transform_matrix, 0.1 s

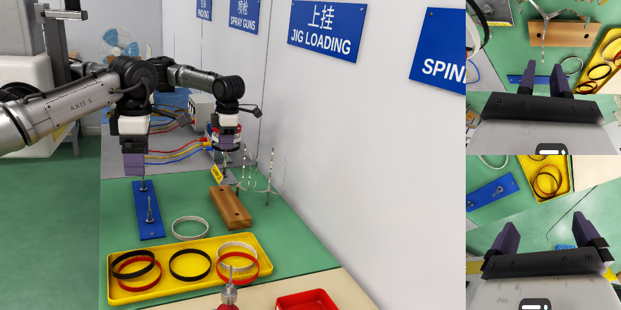R 365 -439 302, 0 0 -100, 0 -100 0, 94. L 598 -130 210, 0 0 -100, 3 -100 0, 28. Camera 447 -1135 623, 16 90 -41, 99 -15 6
right matrix: 1.000 0.001 -0.001 0.365 0.001 -1.000 -0.001 -0.439 -0.001 0.001 -1.000 0.302; gripper: 0.094
left matrix: 1.000 0.025 -0.001 0.598 0.025 -1.000 0.000 -0.130 -0.001 0.000 -1.000 0.210; gripper: 0.028

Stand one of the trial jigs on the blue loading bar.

left matrix: 1.000 0.026 0.001 0.598 0.026 -1.000 -0.001 -0.130 0.001 0.001 -1.000 0.199
